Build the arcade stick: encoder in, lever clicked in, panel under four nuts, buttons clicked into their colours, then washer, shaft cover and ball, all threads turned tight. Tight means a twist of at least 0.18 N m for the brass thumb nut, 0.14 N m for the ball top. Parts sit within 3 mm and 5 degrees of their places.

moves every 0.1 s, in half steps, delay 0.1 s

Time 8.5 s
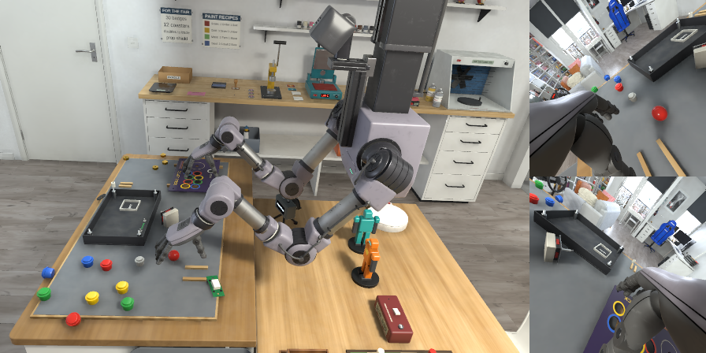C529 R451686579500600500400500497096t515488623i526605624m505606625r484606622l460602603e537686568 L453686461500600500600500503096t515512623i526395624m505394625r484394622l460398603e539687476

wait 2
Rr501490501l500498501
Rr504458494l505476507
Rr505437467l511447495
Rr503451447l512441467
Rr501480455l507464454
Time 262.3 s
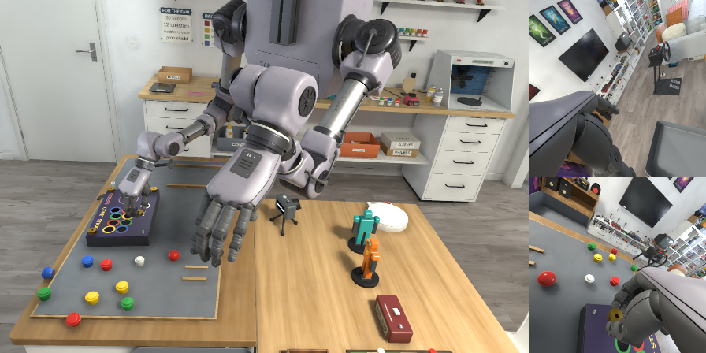C529 R412682503500600500459500409017t515531624i522562625m505563625r488543556l472540551e474617586 L493591365500600500560500580096t515512623i526395624m505394625r484394622l460398603e528601435

hold
hold
hold
hold
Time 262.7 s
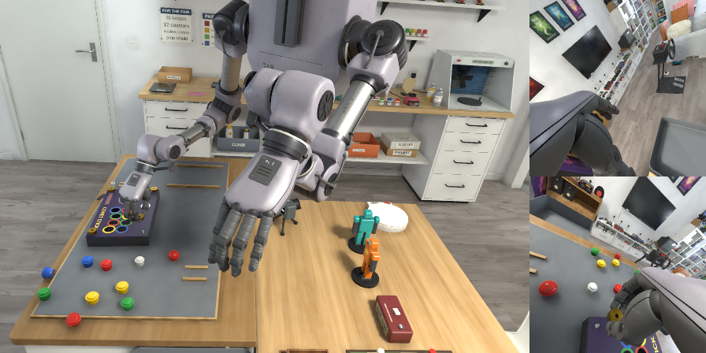C529 R414682499500600500460500408017t515531624i522562625m505563625r488543556l472540551e474617582 L497592363500600500559500581096t515512623i526395624m505394625r484394622l460398603e532601432

hold
hold
R500508500
R502516501
R503520503
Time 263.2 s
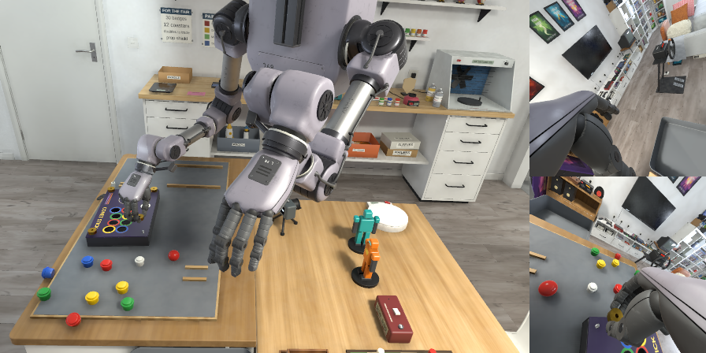C529 R414683499500600500460500408017t515531624i522562625m505563625r488543556l472540551e474618581 L497592363500600500559500581096t515512623i526395624m505394625r484394622l460398603e532601432

R501518503
R500512500
hold
hold
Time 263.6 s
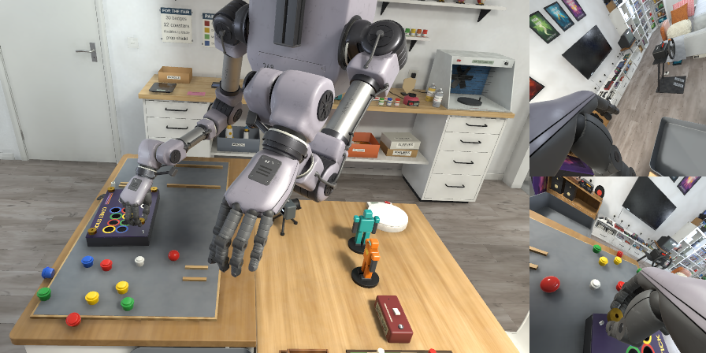C529 R414686499500600500460500408017t515531624i522562625m505563625r488543556l472540551e475618580 L497592363500600500559500581096t515512623i526395624m505394625r484394622l460398603e532601432

hold
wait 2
R501500504t502513496
hold
hold
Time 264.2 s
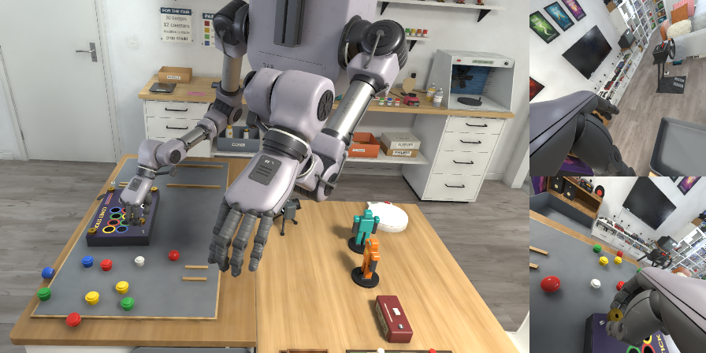C529 R414686500500600500460500408017t515530624i522562625m505563625r488543556l472540551e475618581 L497592363500600500559500581096t515512623i526395624m505394625r484394622l460398603e532601432

hold
R501520496
R503538492
R504540493
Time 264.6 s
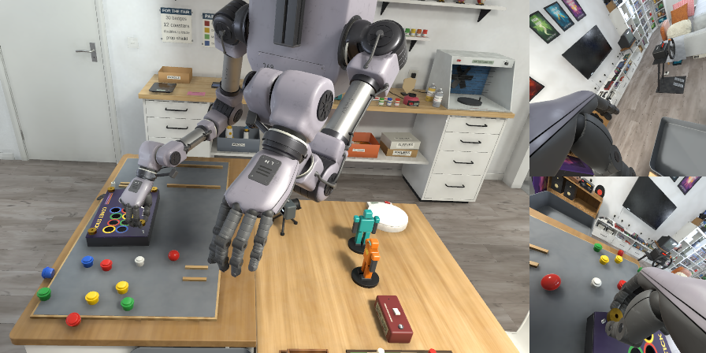C529 R414689499500600500460500408017t516530624i522562625m505563625r488543556l472540551e475618580 L497592363500600500559500581096t515512623i526395624m505394625r484394622l460398603e532601432

R501528498
R500516500
hold
hold
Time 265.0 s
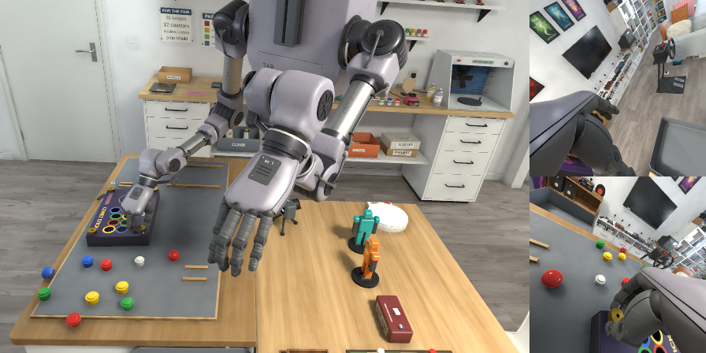C529 R414693498500600500460500408017t516530624i522561625m505562625r488543556l472540551e476620576 L497592363500600500559500581096t515512623i526395624m505394625r484394622l460398603e532601432

hold
R499506504
hold
R499506502
R502506501t499514496
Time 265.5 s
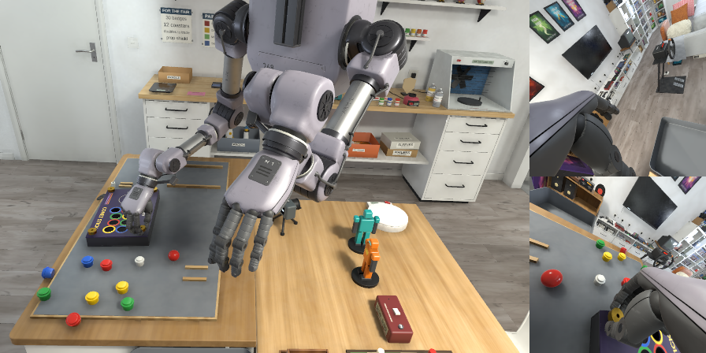C529 R414693498500600500460500408017t517530624i522561625m505562625r488543556l472540551e476620576 L497592363500600500559500581096t515512623i526395624m505394625r484394622l460398603e532601432

R504506501
R503506503
R503506505
R501506504
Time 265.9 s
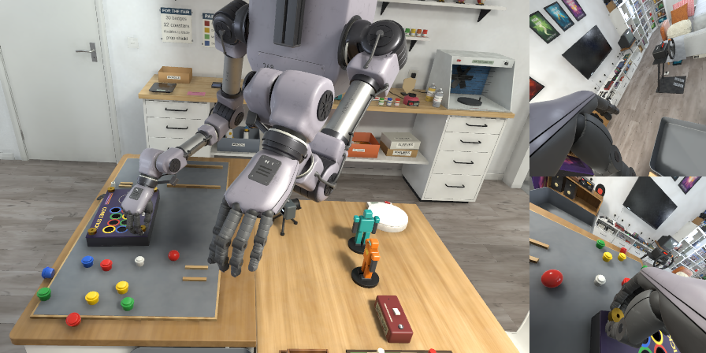C529 R414693498500600500460500408017t516530624i522561625m505562625r488543556l472540551e476620576 L497592363500600500559500581096t515512623i526395624m505394625r484394622l460398603e532601432

hold
hold
R501506503
hold
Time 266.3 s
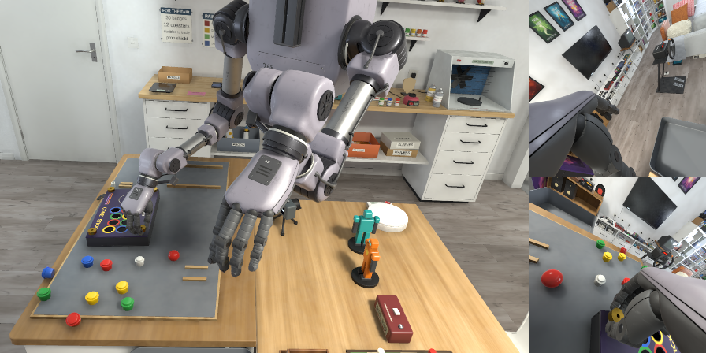C529 R414693498500600500460500408017t515530624i522561625m505562625r488543556l472540551e476620576 L497591363500600500559500581096t515512623i526395624m505394625r484394622l460398603e532601432

hold
R501506503500542500500
R499506502500586500500
R504508499500602500500
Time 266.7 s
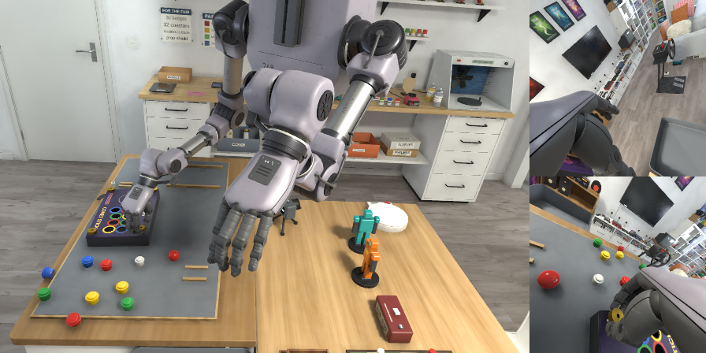C529 R414693499500600500449500414017t515530624i522561625m505563625r488543556l472540551e479621575 L497592363500600500559500581096t515512623i526395624m505394625r484394622l460398603e532601432

R504506501500606500500
R504506499502606501500
R503506499502606501500
R503506499500606500500
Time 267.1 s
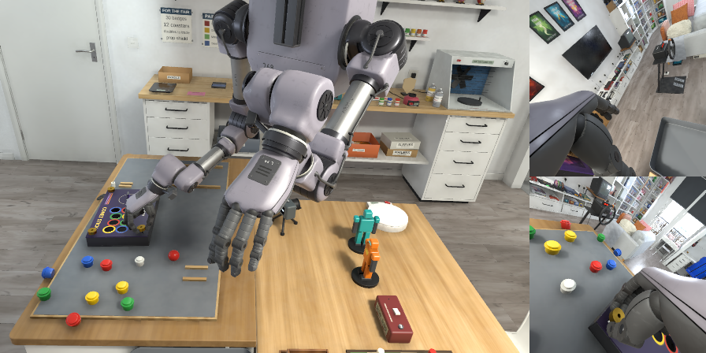C529 R414693499501600500402501481017t513530624i522561625m505563625r488543556l472540551e493624557 L497592363500600500559500581096t515512623i526395624m505394625r484394622l460398603e532601432

R502506501500606500500t504514497
R502504501502604501500
R502504501502606501500
R500502500502606501500
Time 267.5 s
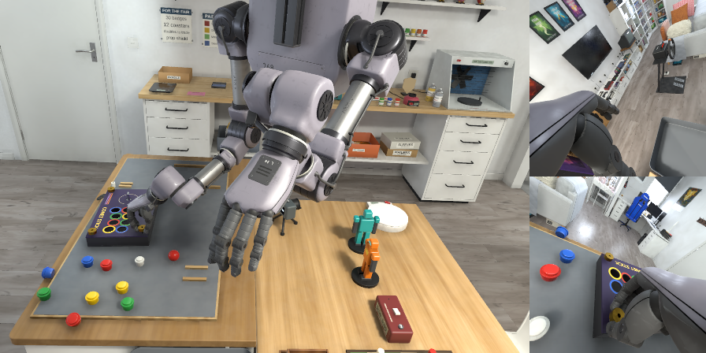C529 R414694499500600499417501556017t515530625i522561625m505563625r488543556l472540551e489626540 L497592363500600500559500581096t515512623i526395624m505394625r484394622l460398603e532601432

R498498499503606499500
R498498499503606499500
R500498500500604500500
R500498500500606500500
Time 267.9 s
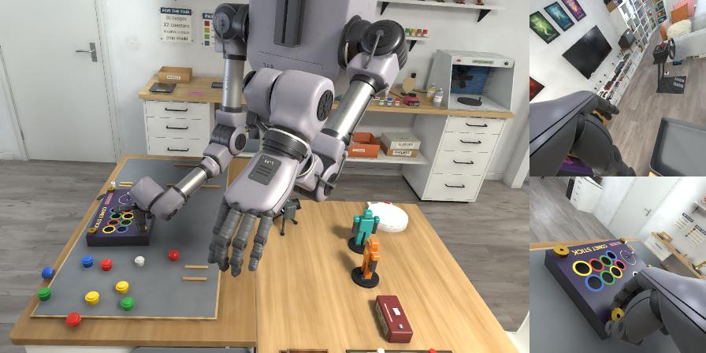C529 R414694499500600500480500598017t516531625i522562625m505563625r488543556l472540551e474624527 L497592363500600500559500581096t515512623i526395624m505394625r484394622l460398603e532601432

R501498498501598498500t500513496
R499496497501564498500
hold
R501498496
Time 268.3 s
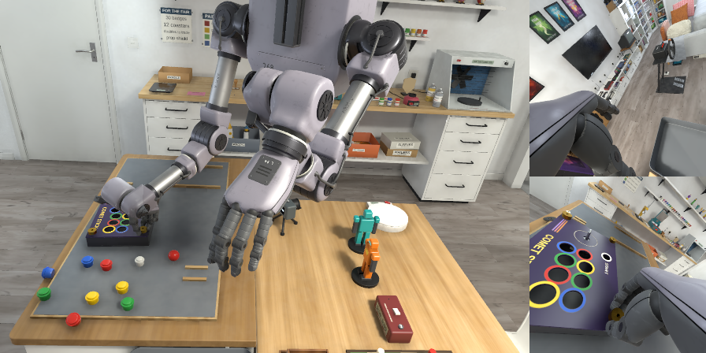C529 R414694499500600500535500594017t515531625i522562625m505564626r488543556l472540551e465622524 L497592363500600500559500581096t515512623i526395624m505394625r484394622l460398603e532601432

hold
Rt501510497i500495498m500493497
Rt500503499i500498499m500498499
R501498496500492500500t500499500i500501500m500501500
R501498496500454500500
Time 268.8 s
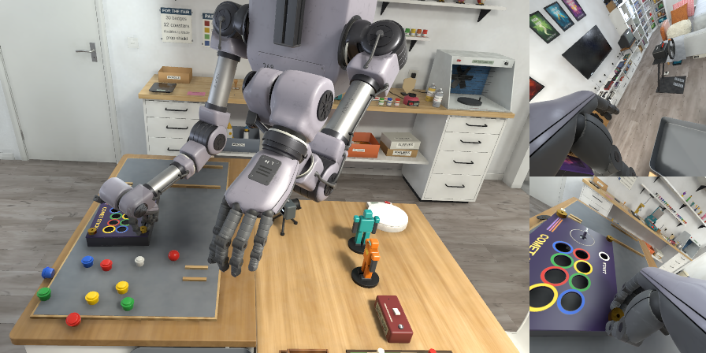C529 R414694499500600500535500594018t515530625i522563625m505565626r488543556l472540551e465622523 L497592363500600500559500581096t515512623i526395624m505394625r484394622l460398603e532601432

R501500496500414500500t500499500
R503500499500394500500t500499500i500500499m500500499
R501500498499390502500t500497500i500501500m500503500
R501500498499390502500t500494500i500504500m500506500r500499503l500499502
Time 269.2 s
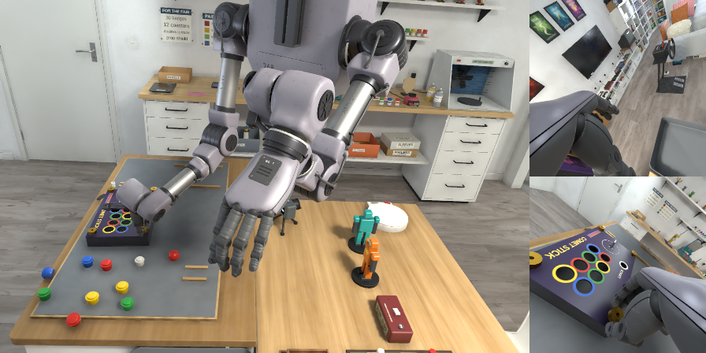C529 R414694499501600500473500596022t515529625i522565625m505566625r488543556l472540551e480625530 L497592363500600500559500581096t515512623i526395624m505394625r484394622l460398603e532601432

R502498501499390502500t500495500m500505500r500498506l501498505
R501498503499390502500t500498500m500501500r500497506l501498506
R501500503499390502500r500499506l500498505
R501498503499390502500m500498500r500500504l500499504
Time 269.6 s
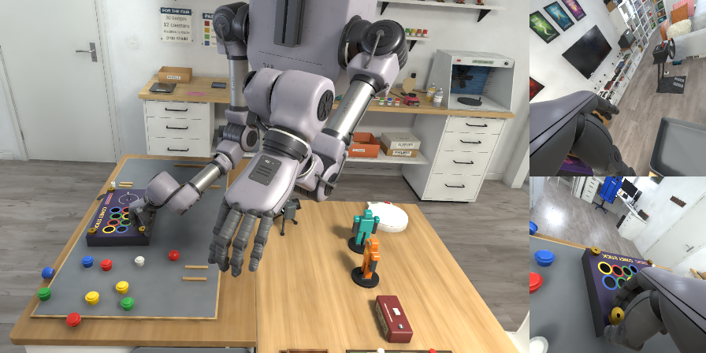C529 R415694499501600500411501546031t515524625i522569626m505571626r489540562l473538556e492626546 L497592363500600500559500581096t515512623i526395624m505394625r484394622l460398603e532601432

R501498503497390501500r500500503
R501498504497390501500
R501498504497388501500r500500501
R499498504497392501500
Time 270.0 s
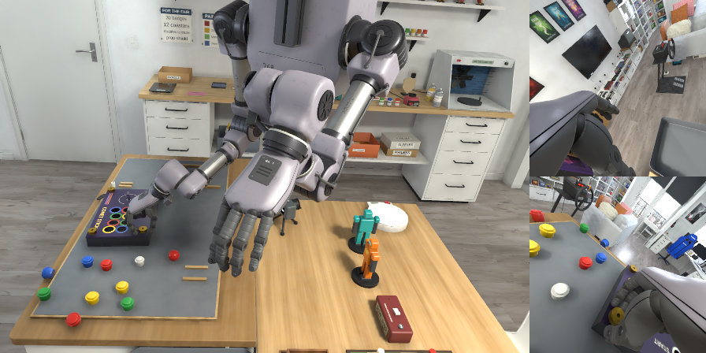C529 R415695499501600501403501476030t515524625i522569626m505569625r489540565l473537559e493624560 L497592363500600500559500581096t515512623i526395624m505394625r484394622l460398603e532601432

R499496502497396501500
R499496502498396499500
R497498501498394499500
R496496501498392499500
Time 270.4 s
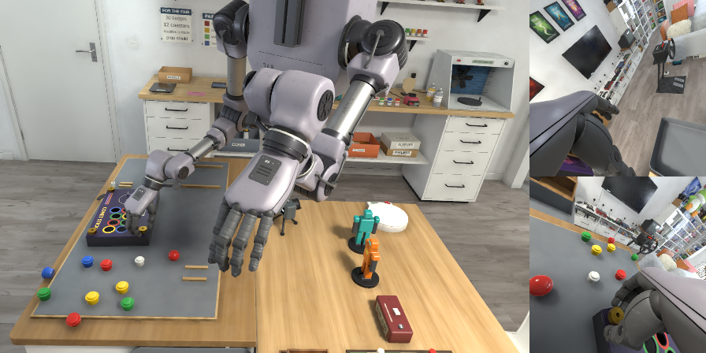C529 R415695499500600501449501414030t515524625i522569626m505569625r489540566l473537559e481621575 L497592363500600500559500581096t515512623i526395624m505394625r484394622l460398603e532601432

R497496501499390497500
R497496501499388497500
R498496499499390497500
R498496499499388497500
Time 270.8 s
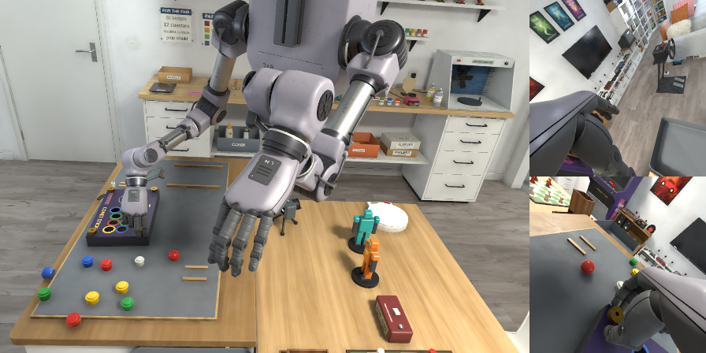C529 R414695500499600501537501407030t515524625i522569626m505569625r489540566l473537559e455618572 L497592363500600500559500581096t515512623i526395624m505394625r484394622l460398603e532601432

R498496499501390498500
R498498499501390498500
R498500499501386498500
R499498497503390499500
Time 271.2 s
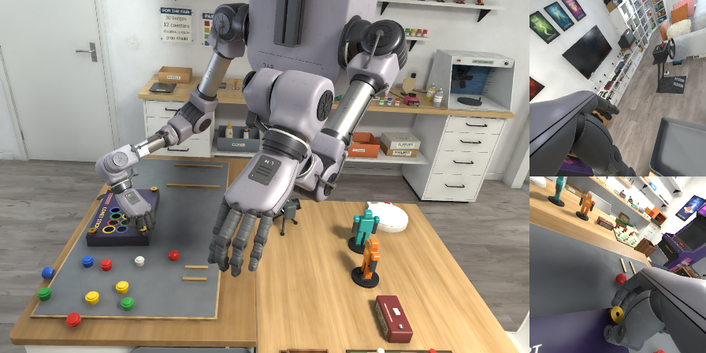C529 R414694500499600499593500464030t515524625i522570626m505569625r489540566l473537559e448620550 L497592363500600500559500581096t515512623i526395624m505394625r484394622l460398603e532601432

R499498497503392499500
R501496498503428499500
R500496500502470501500
hold
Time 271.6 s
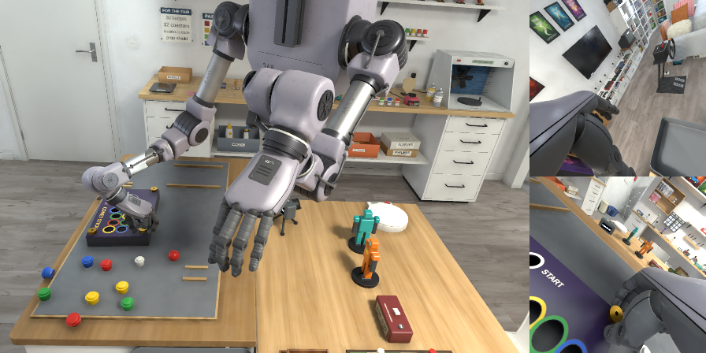C529 R414694499500600499597500523030t515524625i522570626m505569625r489540566l473537559e450620535 L497591362500600500559500581096t515512623i526395624m505394625r484394622l460398603e532601432

hold
R503500499t500502500i500498500m500499500
R504500499t500505500i499494500m500495500
Rt500506500i499494500m500495500
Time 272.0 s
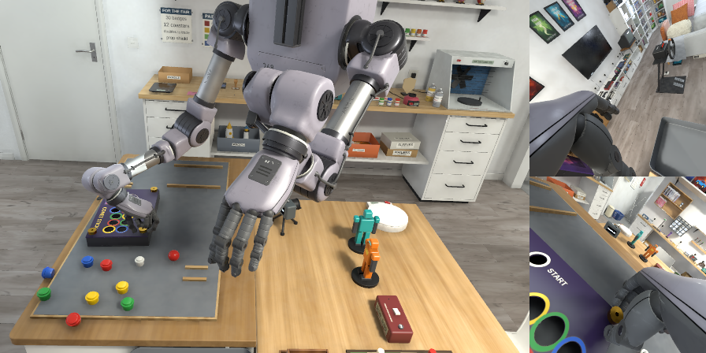C529 R414694499500600500596500526028t515525625i522568626m505569625r489540566l473537559e451620535 L497592363500600500559500581096t515512623i526395624m505394625r484394622l460398603e532601432

R502500501500502500500t500502500i500498500m500498500
Rt501511497i500494498m500496498r500500499l500500499
R500500500500502500500t502519494i499490497m500492497r500500497l500500497
Rt501514496i499493498m500495498
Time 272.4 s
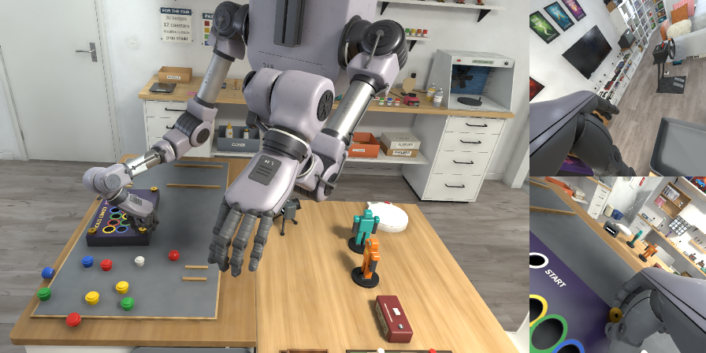C529 R414694499500600500597500525019t515530624i522564625m505564625r489540565l473537558e451620535 L497592363500600500559500581096t515512623i526395624m505394625r484394622l460398603e532601432

R500498500500510500500t501515495i499492497m500495498r500500497l500500498
R500498500500546500500t502517494i499491497m500494497r500500497l500500498
R500500500500586500500l500500498
R501500503500606500500m500495498r500500497l500500498
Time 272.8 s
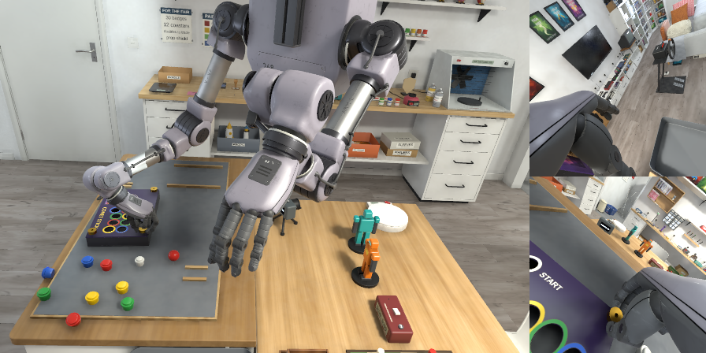C529 R414694499499600500600501502017t515531624i522564625m505562624r489540561l473537555e449620544 L497591363500600500559500581096t515512623i526395624m505394625r484394622l460398603e532601432

R501498503498608499500t503520493i499488496m500493497l500501498
R502498501498610499500t504524490i499486495m500491496r500501497l500501498
R502498501498608499500t504527489i499484495m500489496l500501498
R502498501497610501500r500501498
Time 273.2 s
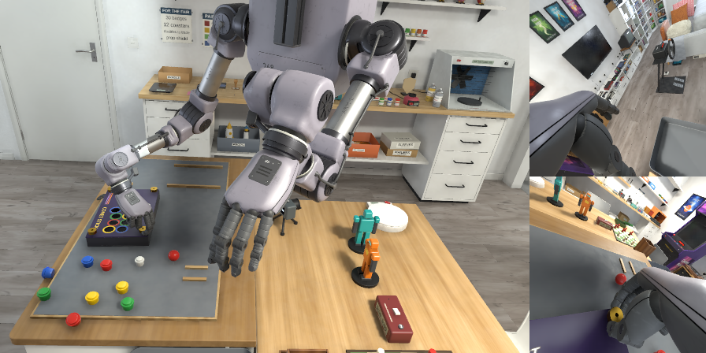C529 R414694500500600501577501436017t514531624i522564625m505562624r489540558l473538553e450619561 L497592363500600500559500581096t515512623i526395624m505394625r484394622l460398603e532601432

R502498501497612501500t505527489r500501499l500501499
R501498498497610501500t505525490i499486495m500491496r500501499
R501500498499608502500t505521493i499488496m500492497r500502499l500501499
R501498498499608502500t504517494i499490496m500494497l500501499
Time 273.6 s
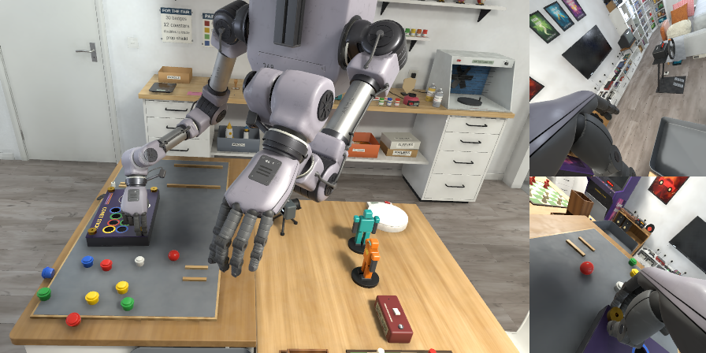C529 R415694500501600501496501400016t514532624i522564625m505562624r488542556l472539551e468618578 L497592363500600500559500581096t515512623i526395624m505394625r484394622l460398603e532601432

R501498498499606502500t503515495i499491497m500496498
R501498498501606503500t503513496
R501498498501606503500t503516495i499489497m500494498
R501498498501606504500t503523491i499485495m500491496
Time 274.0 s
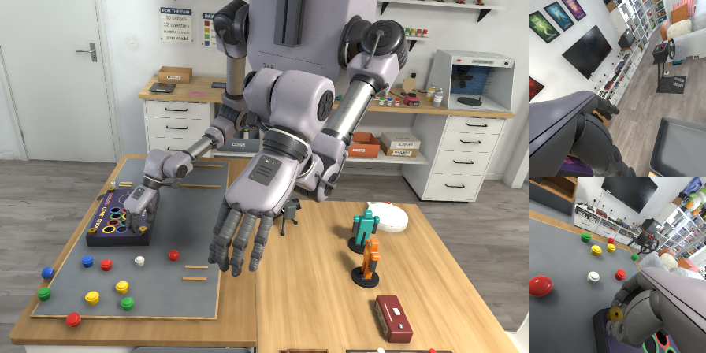C529 R415694499502600500426501433017t515531624i522565625m505563624r488543556l472540550e488622569 L497592363500600500559500581096t515512623i526395624m505394625r484394622l460398603e532601432

R501498498503608503500t504525490m500490496
R499498497503610503500i499485495
R499498497501610503500i499484494
R499498497502610501500i499485495
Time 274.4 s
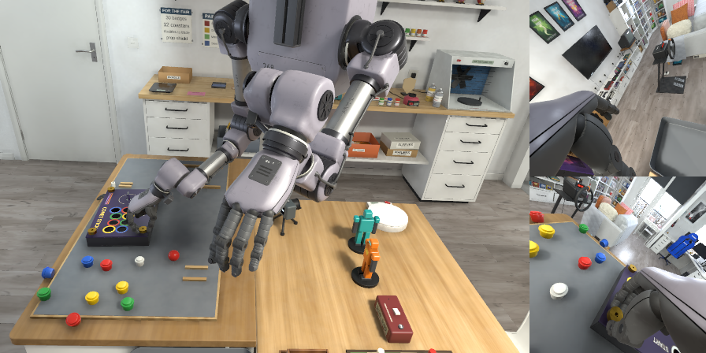C529 R415694499501600499400501506016t515532624i522564625m505562624r488543556l472540550e494625553 L497592363500600500559500581096t515512623i526395624m505394625r484394622l460398603e532601432

R498498499502612501500t504523491m500492497
R498498499504610501500
R498498499504610499500t503521492i499487496m500493497
R498496499503610499500t503520493m500494498
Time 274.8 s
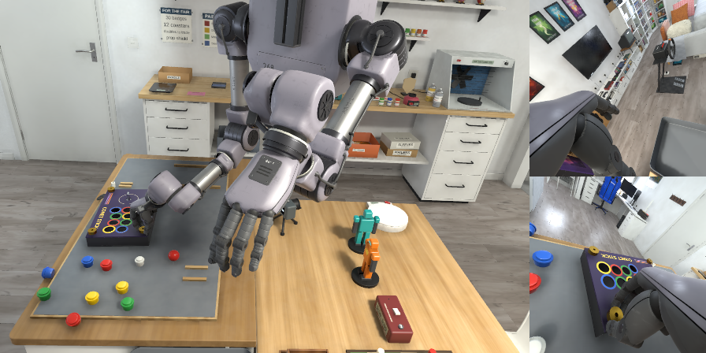C529 R415694499500600499429501570016t515531624i522564625m505562624r488543556l472540550e488626539 L497592363500600500559500581096t515512623i526395624m505394625r484394622l460398603e532601432

R498496499503606499500
R497496501503574499500t503519493i499488496
R497496501503530499500t503519494
Rt503518494
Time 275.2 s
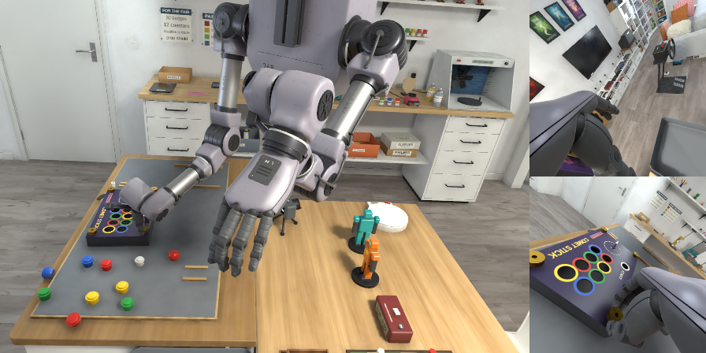C529 R415694499499600499494500600017t515531624i522564625m505562624r488543556l472540550e474624526 L497591363500600500559500581096t515512623i526395624m505394625r484394622l460398603e532601432

Rt503513496i499491497m500497498
Rt503512497i499492498m500498499
Rt503513496m500497499
Rt503516495i499490497m500496498
R497496501500502500500t503515495
Rt503516495i499489497m500494498
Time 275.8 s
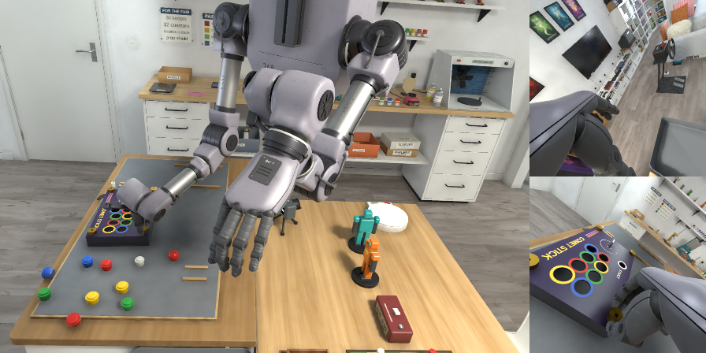C529 R415694499500600500495500600018t515531624i522564625m505562624r488543556l472540550e473624526 L497591363500600500559500581096t515512623i526395624m505394625r484394622l460398603e532601432

R497496501500500500500t503518494
Rt503521493i499487496m500493498
Rt504523492m500492497
Rt502514496i499492498m500495498
Rt500502500i500499500m500499500
R497496501500482500500t500499500i500501500m500501500
R498498499500440500500
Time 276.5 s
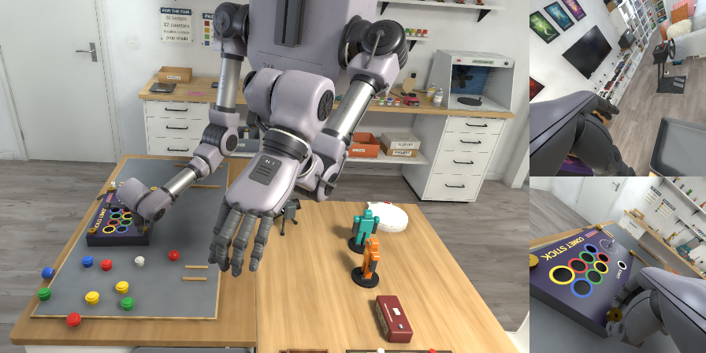C529 R414694499500600500495500600018t515530624i522564626m505562625r488543556l472540550e473624526 L497591363500600500559500581096t515512623i526395624m505394625r484394622l460398603e532601432

R501500498500406500500t501500499i500501499m500501499
R504500499500394500500t500500499i500502500m500501499
R504500501500388500500t500496500i500505501m500504500
R502502501498390499500i500504500
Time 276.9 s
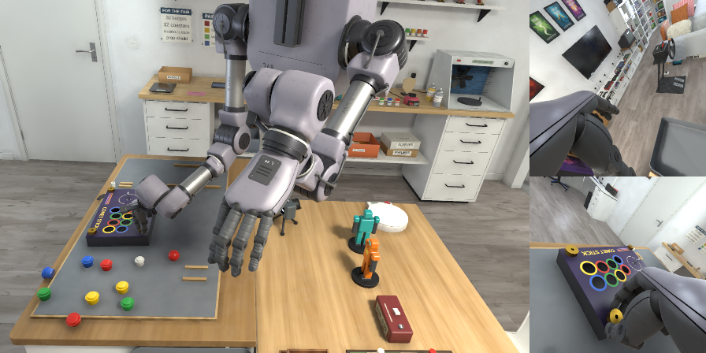C529 R414693499500600500440500580022t515528624i522565625m505564624r488543556l472540550e485626535 L497591363500600500559500581096t515512623i526395624m505394625r484394622l460398603e532601432

R502502501497390501500r500499501l500500501
R502500501497390501500r500498505l500499504
R504500501497390501500m500501500r500497506l500499504
R501500503498390499500r500498507l500499505
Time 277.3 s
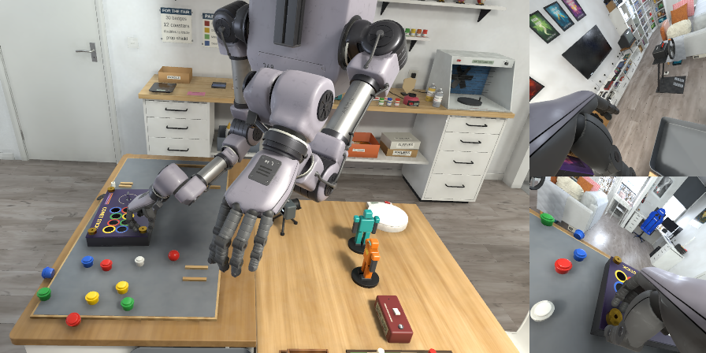C529 R414694499501600501401501510029t515525624i522569625m505568625r488542557l472540552e494625553 L497592363500600500559500581096t515512623i526395624m505394625r484394622l460398603e532601432

R501500503498390499500r500499505l500499504
R500500500498394499500r500500504l500499504
R500500500498394499500l500499503
R500498500496396499500
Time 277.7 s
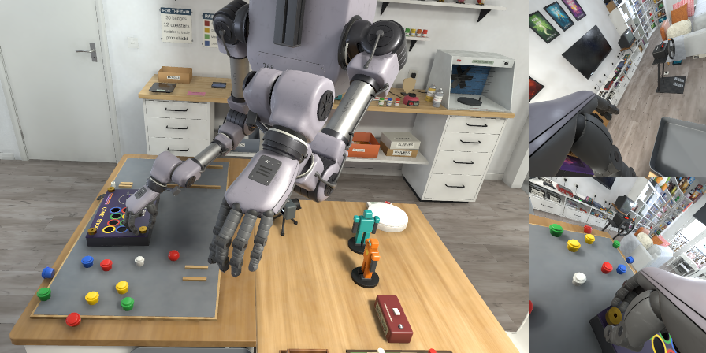C529 R415694499500600501424501435030t515524624i522569625m505569625r489540565l473538558e487622570 L497592363500600500559500581096t515512623i526395624m505394625r484394622l460398603e532601432

R500498500497394497500
R500500500499392497500
R500500500499390497500
R500498500499390497500
